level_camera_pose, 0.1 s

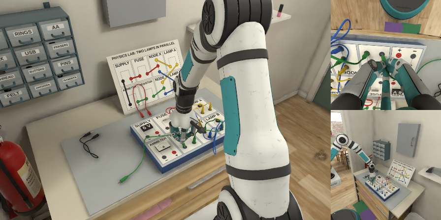R 74 703 685, 0 100 0, -95 0 30, 3, tips 0 -8 147, 12 -4 148, 5 7 147, -6 9 147, -9 -3 147. Base. Camera 811, 1 63 77, 100 -1 0
R518676421500600500405500530003t500500500i500500500m500500500r500500500l500500500 B500500500

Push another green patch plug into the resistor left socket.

R518677421500600500405500530000t500501499i494502497m499497499r503496498l503501498
